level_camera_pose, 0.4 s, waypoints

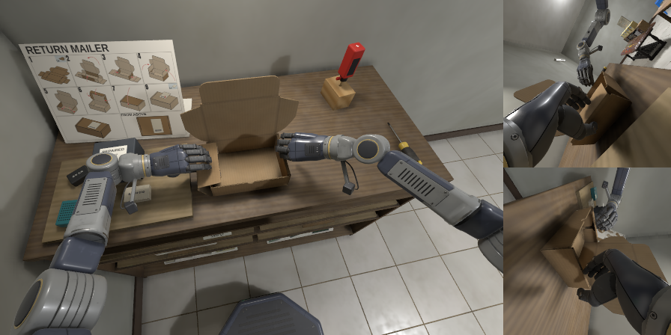R 128 573 390, -21 75 63, -98 -11 -18, 31, tips 15 24 124, 20 70 126, 4 70 125, -12 71 122, -28 72 109. L -139 582 332, 56 73 39, -81 59 6, 40, tips 15 -21 124, 21 -75 125, 4 -77 125, -13 -78 121, -27 -80 109. Base. Camera 1473, 2 87 50, 100 -2 0
R532643348479575563402489482031t500500500i500500500m500500500r500500500l500500500 L465646333556573539419559506040t500500500i500500500m500500500r500500500l500500500 B500500500

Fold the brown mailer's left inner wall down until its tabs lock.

R532646348481576562402491481032i504501501r500499500 L472645335552575540417556503047t500505500i500498500m500499500
